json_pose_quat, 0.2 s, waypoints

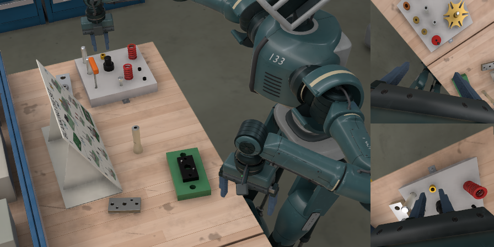R 466 -617 91, -1 0 -100, -99 16 1, 32. L 338 360 245, -1 -2 -100, 66 -75 1, 110. Base. Camera 769 1204 1343, -24 -70 -67, -94 34 -3
{"right": {"position": [0.466, -0.617, 0.091], "rotation": [0.004, 0.646, -0.763, -0.004], "gripper": 0.032}, "left": {"position": [0.338, 0.360, 0.245], "rotation": [0.007, 0.936, 0.351, -0.005], "gripper": 0.110}, "base": [0.000, 0.000, 0.000]}

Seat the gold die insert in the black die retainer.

{"right": {"position": [0.466, -0.616, 0.091], "rotation": [0.005, 0.646, -0.763, -0.003]}, "left": {"position": [0.337, 0.360, 0.245], "rotation": [0.008, 0.937, 0.349, -0.005]}}
